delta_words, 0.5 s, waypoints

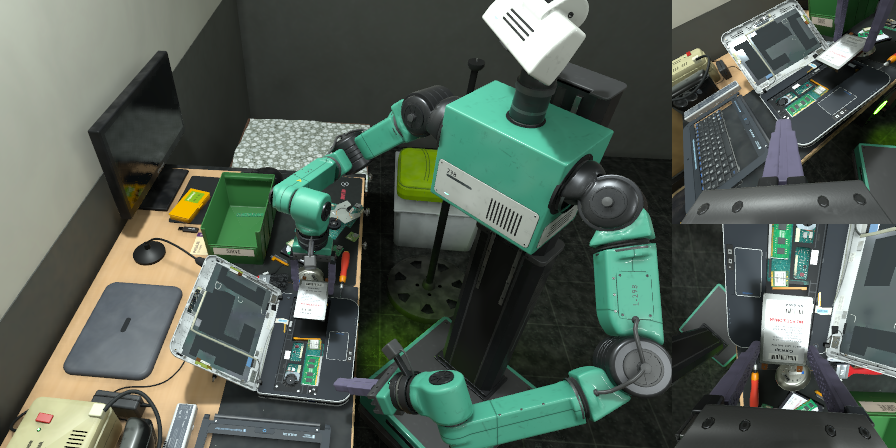R -42 871 727, 0 100 -7, -99 0 12, 69. L 21 859 477, -72 58 40, 58 17 80, 0. Camera 963, 1 68 73, 100 -1 0

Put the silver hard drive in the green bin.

R left 48 up 106 away 71 tipnear 4 ccw 1 close 12 L right 0 open 1
